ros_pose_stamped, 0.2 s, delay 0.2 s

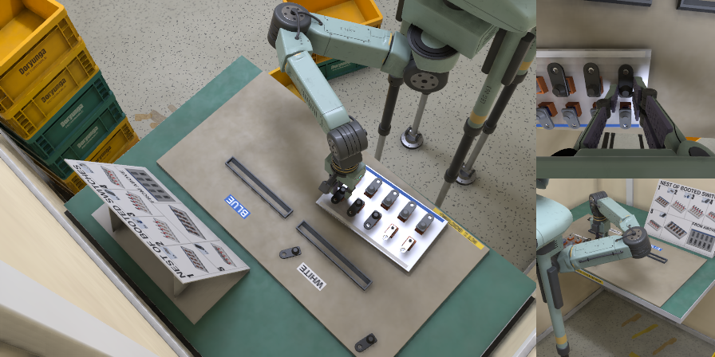R 584 27 60, 0 0 -100, 2 -100 0, 22. Base. Camera 1084 375 1376, -27 -35 -90, -68 73 -8
pose: {position: {x: 0.5838, y: 0.0268, z: 0.0597}, orientation: {x: -1.000, y: -0.011, z: -0.002, w: 0.002}}
gripper: {position: 0.0222}
base: {forward: 0.0000, left: 0.0000, turn_left: 0.000}

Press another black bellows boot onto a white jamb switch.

pose: {position: {x: 0.5838, y: 0.0268, z: 0.0619}, orientation: {x: -1.000, y: -0.011, z: -0.001, w: 0.001}}
gripper: {position: 0.0124}
base: {forward: 0.0000, left: -0.0001, turn_left: 0.000}
